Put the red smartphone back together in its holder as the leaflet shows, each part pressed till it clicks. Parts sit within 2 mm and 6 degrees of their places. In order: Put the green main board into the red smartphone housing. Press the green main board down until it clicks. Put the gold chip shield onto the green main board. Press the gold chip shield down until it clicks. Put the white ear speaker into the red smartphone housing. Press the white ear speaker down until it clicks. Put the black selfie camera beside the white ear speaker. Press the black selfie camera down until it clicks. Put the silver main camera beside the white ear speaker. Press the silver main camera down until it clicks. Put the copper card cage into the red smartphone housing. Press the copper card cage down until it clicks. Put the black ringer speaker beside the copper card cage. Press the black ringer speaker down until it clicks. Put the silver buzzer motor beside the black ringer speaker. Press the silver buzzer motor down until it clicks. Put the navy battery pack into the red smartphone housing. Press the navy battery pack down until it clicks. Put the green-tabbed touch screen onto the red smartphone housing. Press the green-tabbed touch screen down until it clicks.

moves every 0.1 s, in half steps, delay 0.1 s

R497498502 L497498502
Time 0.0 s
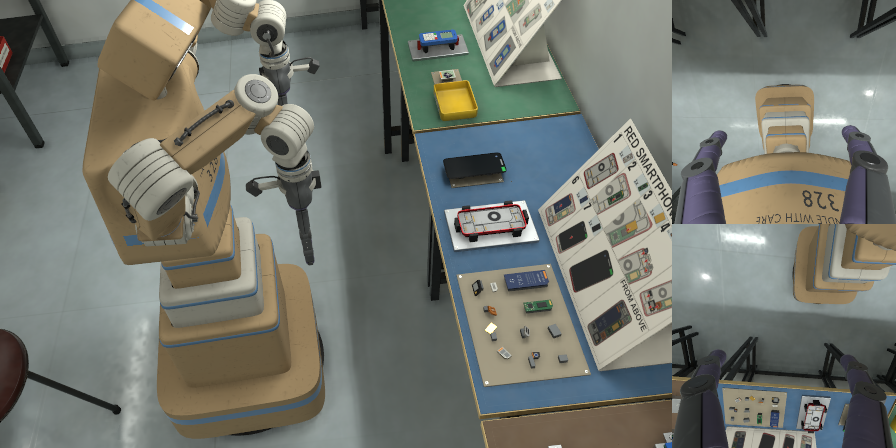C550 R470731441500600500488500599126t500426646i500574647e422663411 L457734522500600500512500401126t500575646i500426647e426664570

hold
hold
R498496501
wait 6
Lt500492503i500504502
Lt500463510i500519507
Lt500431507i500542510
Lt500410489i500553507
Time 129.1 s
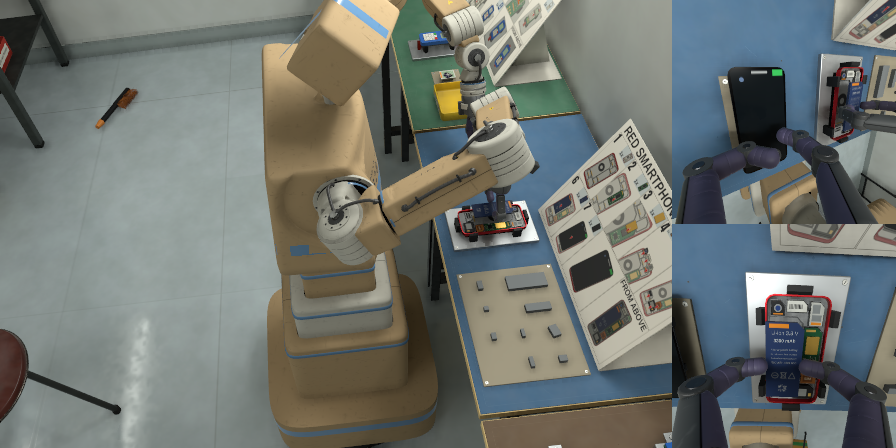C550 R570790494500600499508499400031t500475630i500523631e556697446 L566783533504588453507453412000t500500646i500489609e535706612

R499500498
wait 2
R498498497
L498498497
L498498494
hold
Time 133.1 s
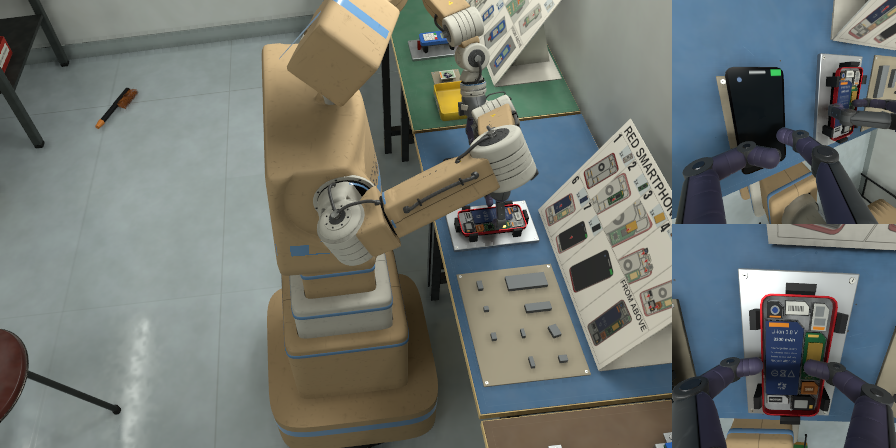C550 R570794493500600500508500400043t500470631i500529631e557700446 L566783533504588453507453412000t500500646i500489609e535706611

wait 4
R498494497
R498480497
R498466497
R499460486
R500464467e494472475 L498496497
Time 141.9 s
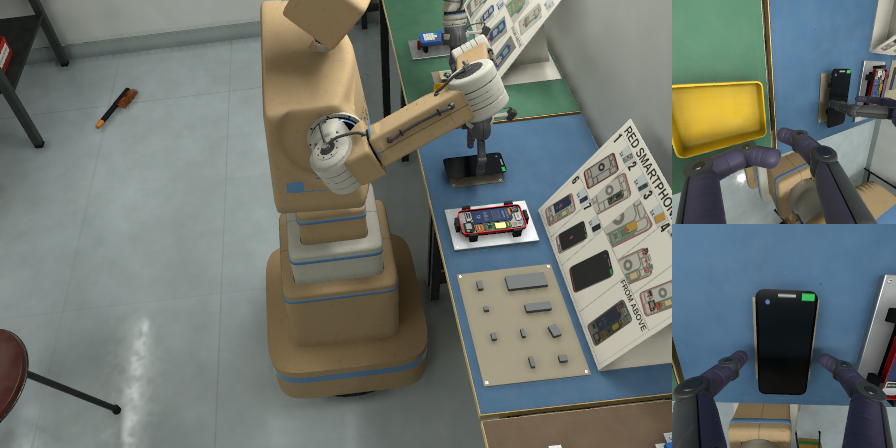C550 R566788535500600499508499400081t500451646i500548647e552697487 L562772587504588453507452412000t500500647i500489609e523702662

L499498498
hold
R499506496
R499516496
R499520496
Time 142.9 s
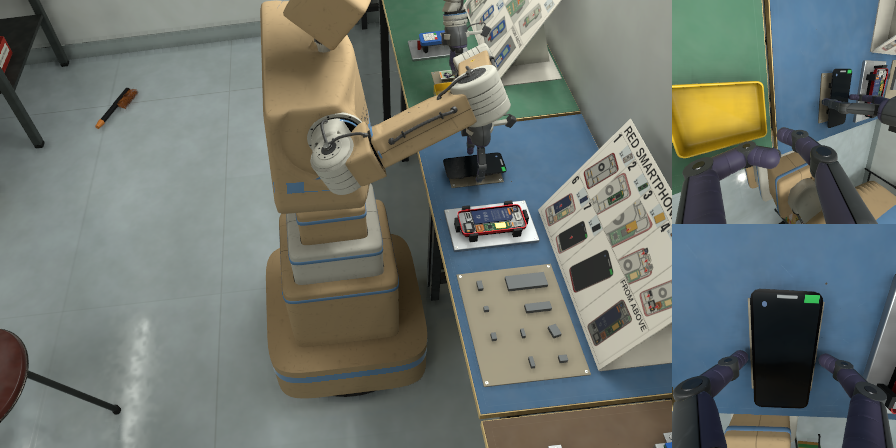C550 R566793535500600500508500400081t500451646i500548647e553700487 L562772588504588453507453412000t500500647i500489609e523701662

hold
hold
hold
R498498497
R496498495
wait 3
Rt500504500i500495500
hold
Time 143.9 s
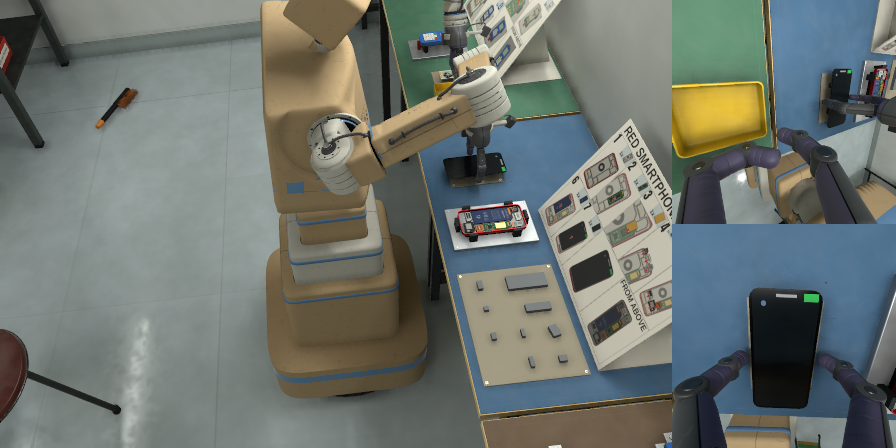C550 R566793535500600500509500400080t500451646i500548647e554700487 L562772588504588453507453412000t500500647i500489609e523701662

Rt500504500i500495500
Ri500496500
Rt500502500
Rt500503500
Rt500502500i500496500
hold
R498496497t500502500
R498492497i500496500
R498482497
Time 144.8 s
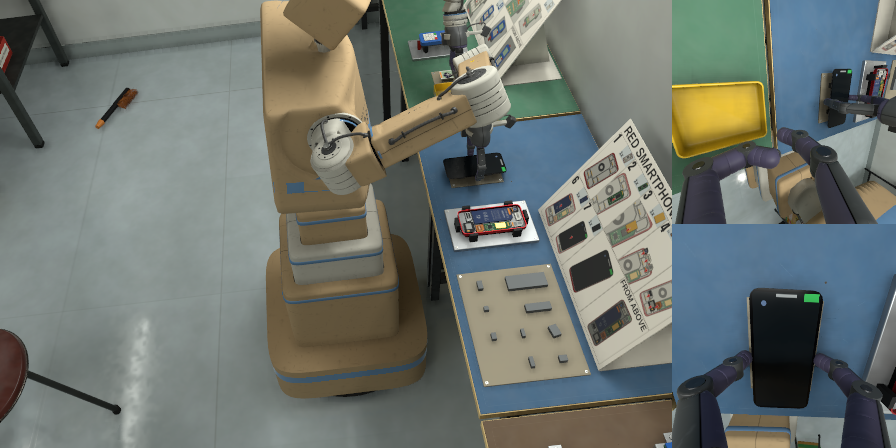C550 R566793535500600500509500400069t500456646i500542647e554700487 L562772588504588453507453412000t500500647i500489609e523701662

R499470496
R500464477
R502472446e497474452
R504482415
R507490392
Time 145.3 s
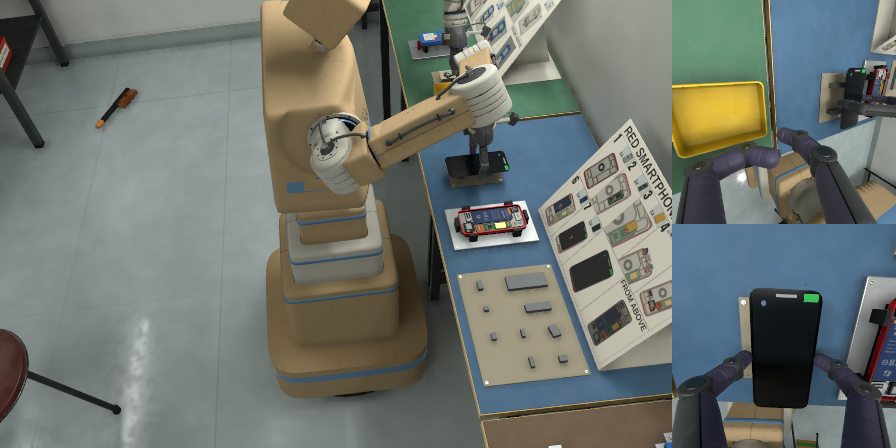C550 R567787528501600500508500400069t500456646i500541647e553695481 L562772588504588453507453412000t500500647i500489609e523701662

R507496380
R507498380
R505498384
R506498391
R505500414
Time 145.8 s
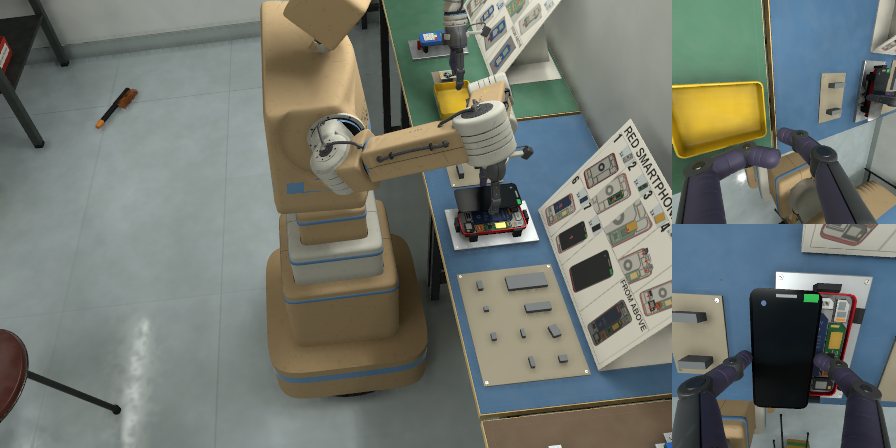C550 R569786499500600501509501400069t500456646i500541647e550693455 L562772587504588453507453412000t500500647i500489609e523701662

R503502450
R498504481
hold
hold
hold
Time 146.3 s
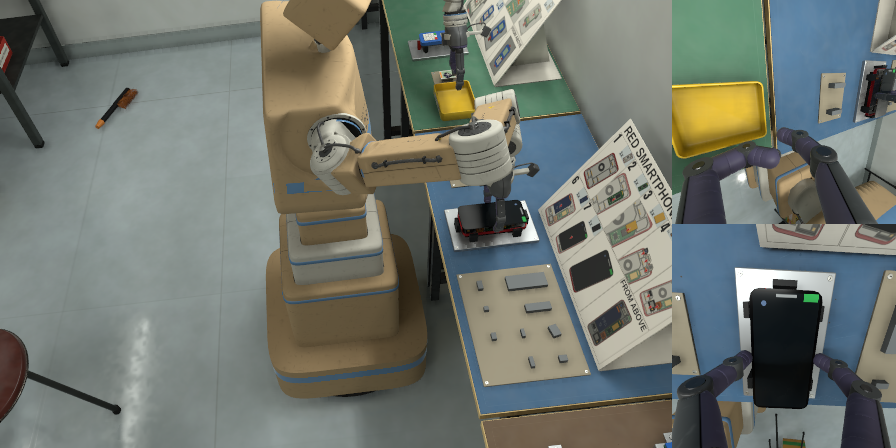C550 R569787489500600500509500400069t500456646i500541647e547695445 L562772587504588453507453412000t500500647i500489609e523701662

hold
hold
R498496501
hold
hold
R498498501
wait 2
R499504498
R497510500500498497500
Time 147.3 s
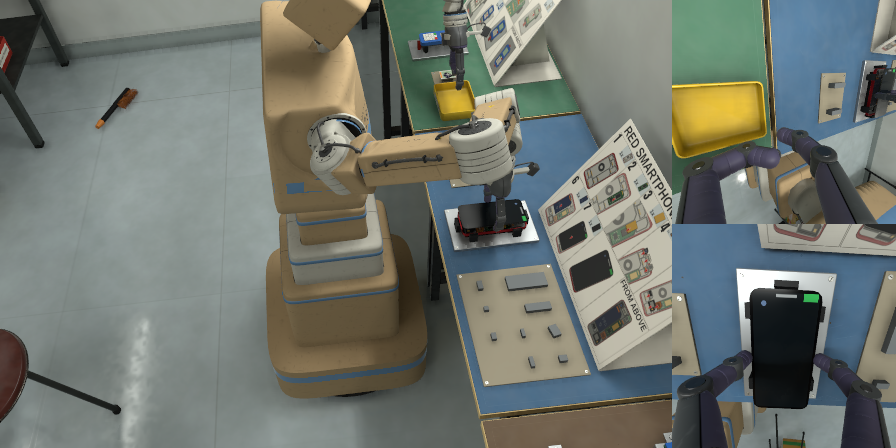C550 R569787490500600500508500400069t500456646i500541647e547695446 L562772587504588453507453412000t500500647i500489609e523701662

R498514501
R497512500
R499510498
R499506498
hold
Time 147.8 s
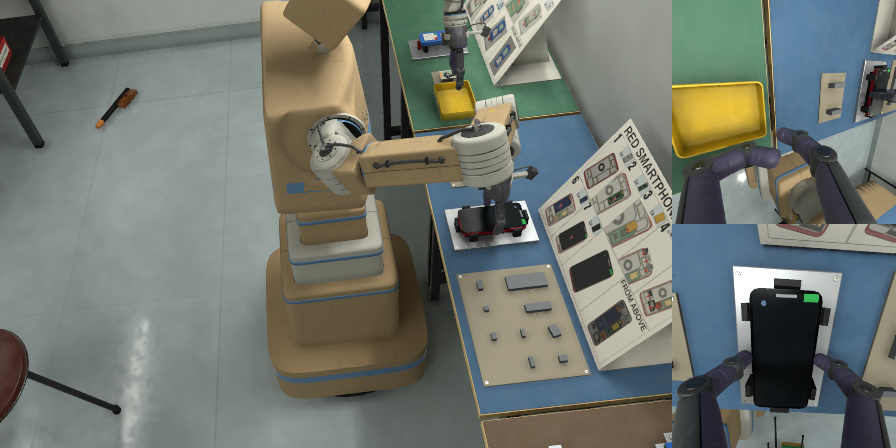C550 R570791490501600500509500400069t500456646i500541647e548697446 L562772587504588453507453412000t500500647i500489609e523701662

R497500500
hold
hold
R497496500502502499500
hold
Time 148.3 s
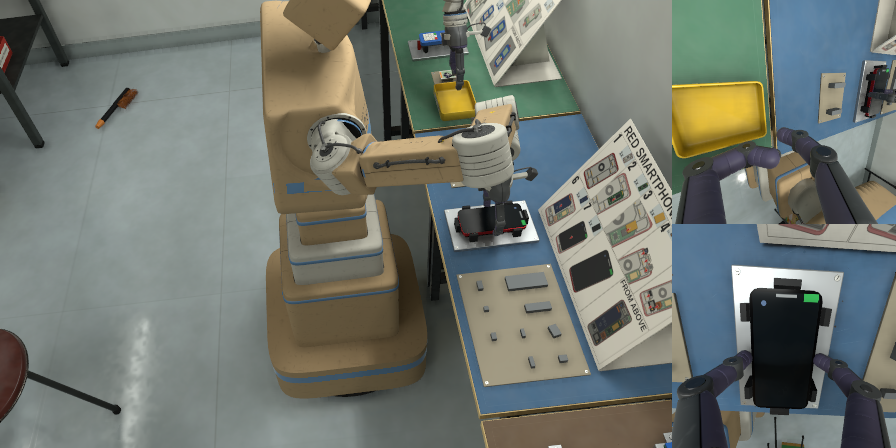C550 R569791490501600500509500400069t500456646i500541647e548697446 L562772587504588453507453412000t500500647i500489609e523701662

R497498500500502500500
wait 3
Rt500501500i500498500
Rt500501500i500500501
Rt500498500i500502500
Rt500495500i500504500
Rt500494500i500506499
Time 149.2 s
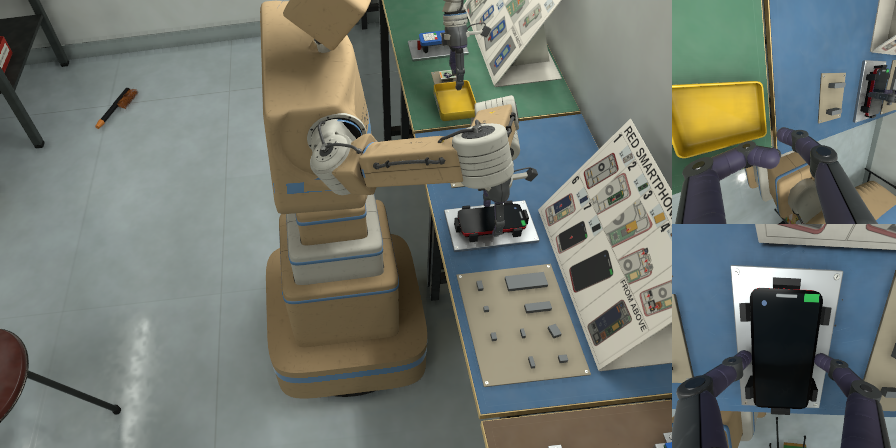C550 R569791490501600500508500400072t500455646i500543647e548697445 L562772587504588453507453412000t500500647i500489609e523701662

Rt500497500
hold
hold
R499492498
R499484498e495488504
R497480500
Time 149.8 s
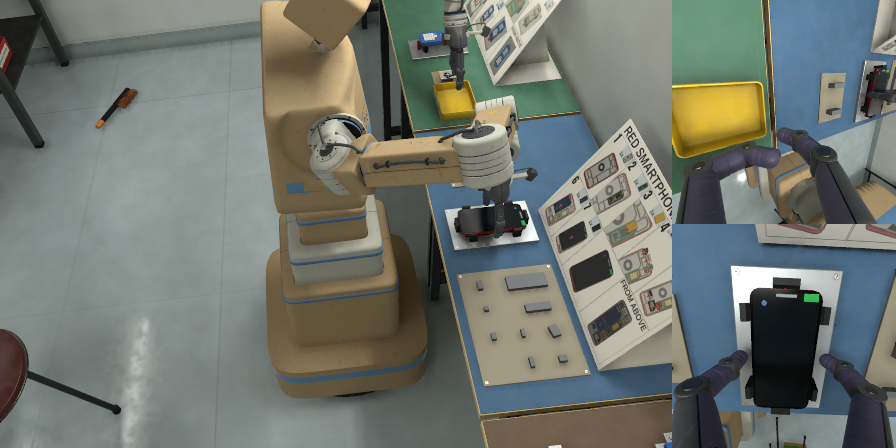C550 R569791490501600500508500400082t500450646i500548646e548697445 L562772587504588453507453412000t500500647i500489609e523701662

R497482500
R500488487
R504494462
R504498445500498503500
R502498443
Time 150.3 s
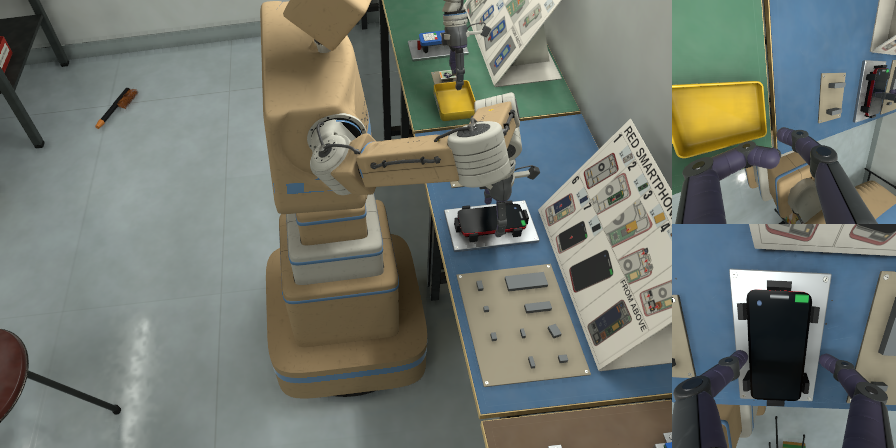C550 R570788487501600500508500400082t500450646i500549646e546695443 L562772587504588453507453412000t500500647i500489609e523702662

R502498456
hold
R499498496
hold
hold
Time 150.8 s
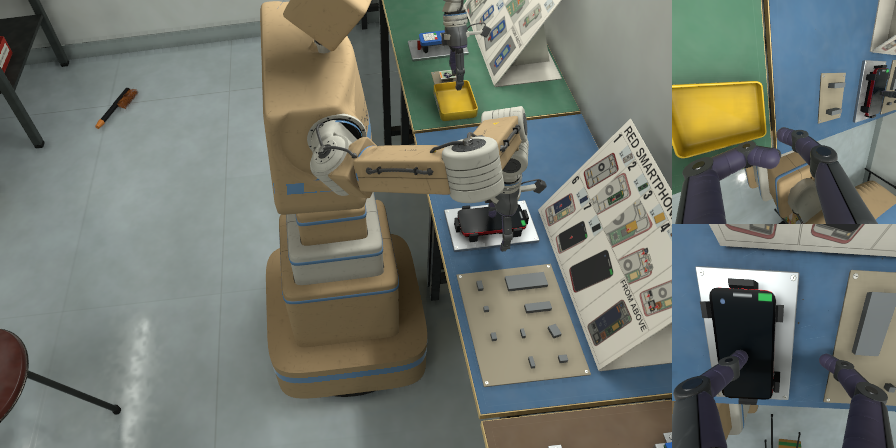C550 R571788478500600500509500400082t500450646i500549646e543696437 L562772587504588453507453412000t500500647i500489609e523702662

R497502500
R497508500500502500500
R497512500
R497514500
R497516500
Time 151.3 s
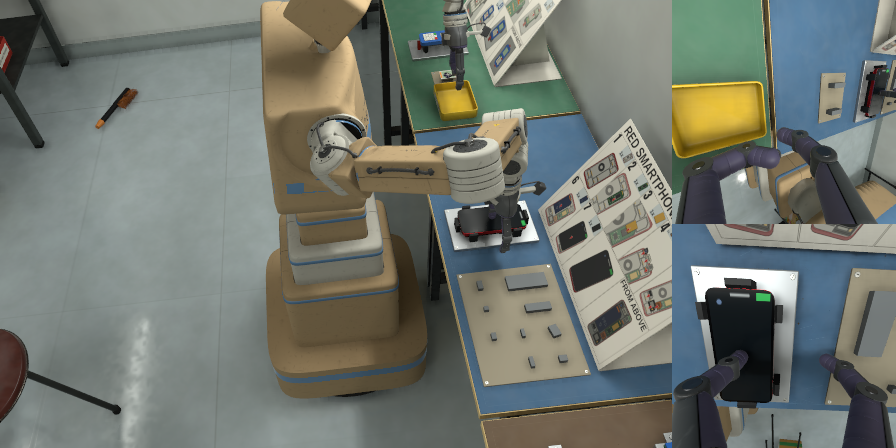C550 R571790478500600500508500400081t500451646i500549646e543697437 L562772587504588453507453412000t500500647i500489609e523702662

R497520500
R499520498
R498516497
R498504497
R496492498t500499502
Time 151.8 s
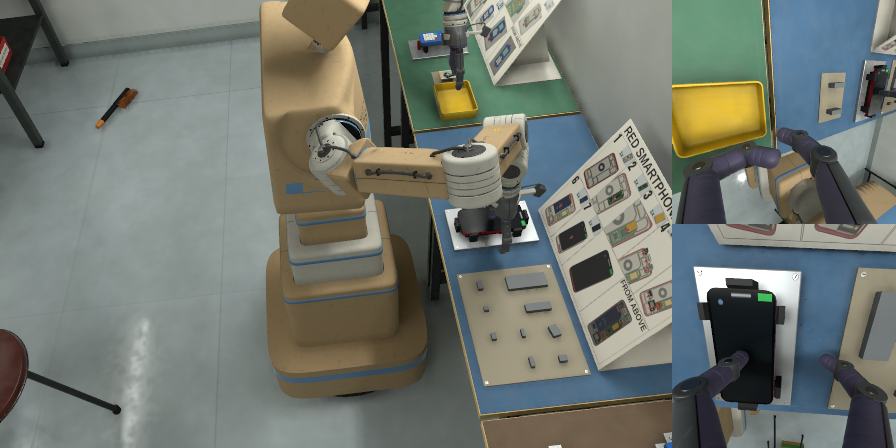C550 R571791478500600504508504400081t500451645i500549646e543698435 L562772587504588453507453412000t500500647i500489609e523702662

R497484500
R497482500494498499500
hold
Rt500501499
R498496501
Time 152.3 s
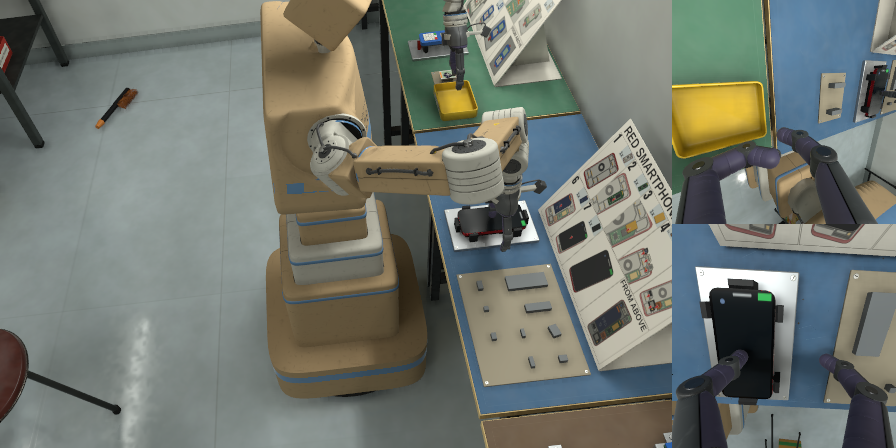C550 R571788478500600501509501400082t500450647i500549646e543696436 L562772587504588453507453412000t500500647i500489609e523702662

hold
Rt500495500i500504500
R498490497
R495476494i500504500
R487444482e473468488
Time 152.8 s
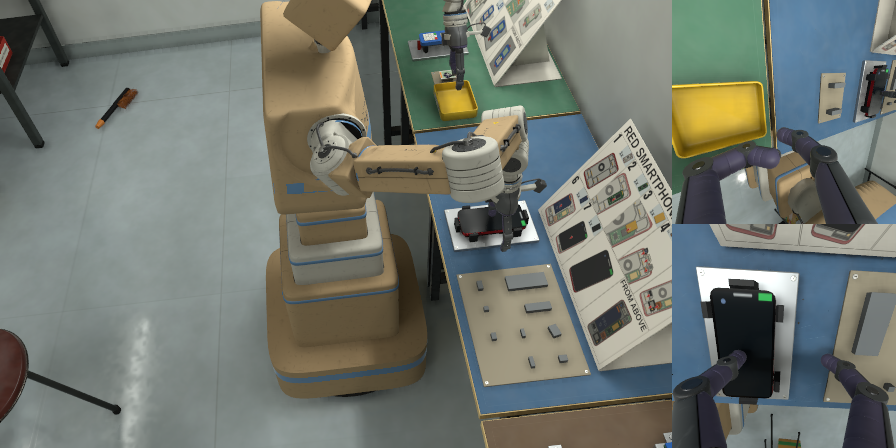C550 R571788478500600500509500400087t500448646i500551646e543696437 L562772587504588453507453412000t500500647i500489609e523702662

R478412471
R474394462
R473394460e438442481
R476416468e448450491
R482448476 L498498501
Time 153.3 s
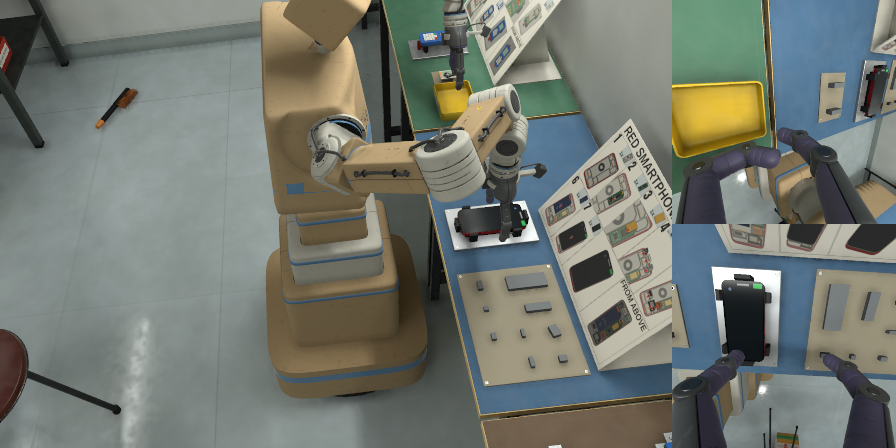C550 R566767471501600501509501400090t500446646i500553646e530685430 L562772587504588453507453412000t500500647i500489609e523702662

R490476487
hold
hold
hold
hold
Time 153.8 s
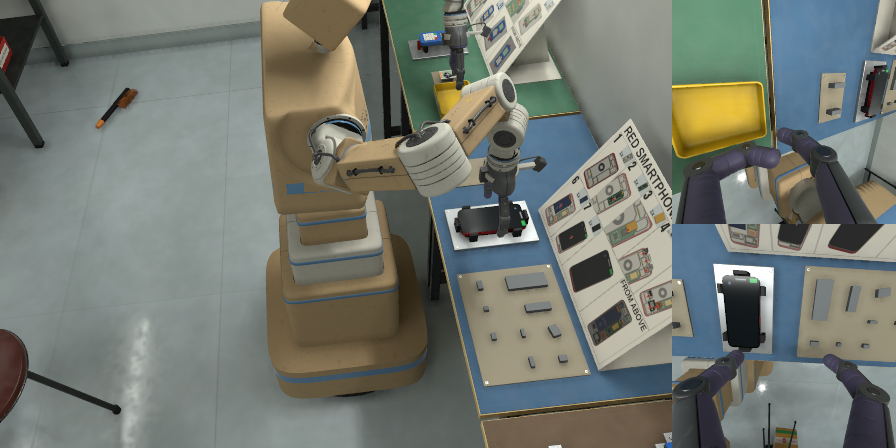C550 R564761467500600500509500400090t500446646i500553646e526681429 L562772587504588453507453412000t500500647i500489609e523702662

hold
hold
hold
hold
hold
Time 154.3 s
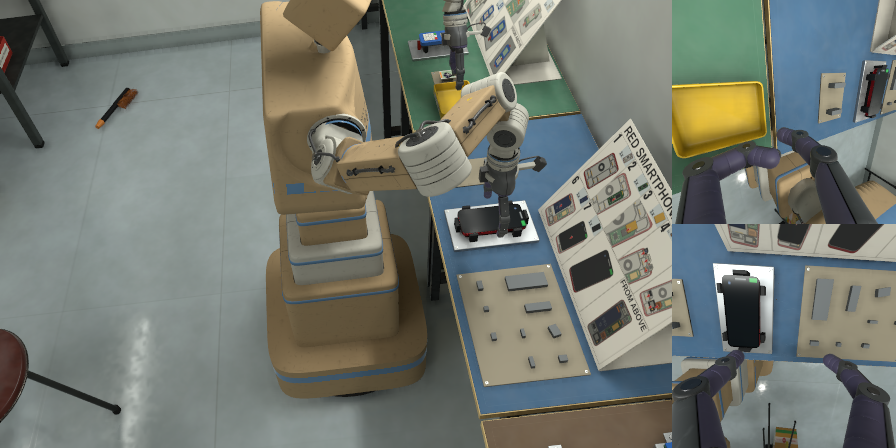C550 R564761467500600500509500400090t500446646i500553646e526681429 L562772587504588453507453412000t500500647i500489609e523702662

hold
hold
hold
hold
hold
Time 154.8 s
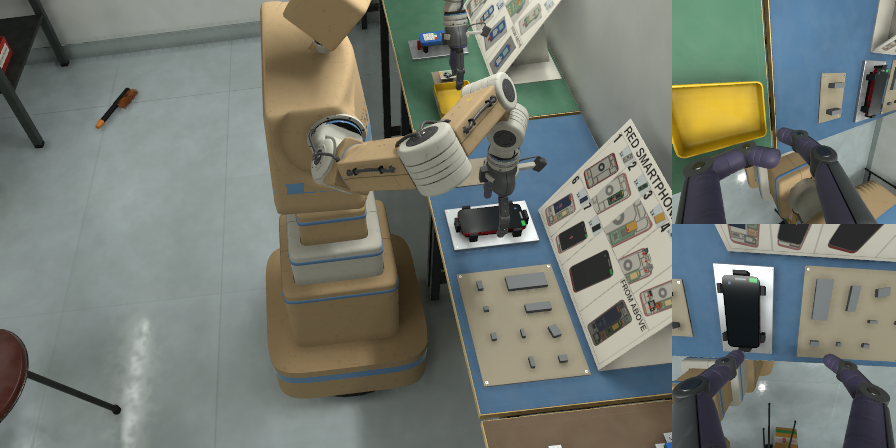C550 R564761467500600500509500400090t500446646i500553646e526681429 L562772587504588453507453412000t500500647i500489609e523702662

done
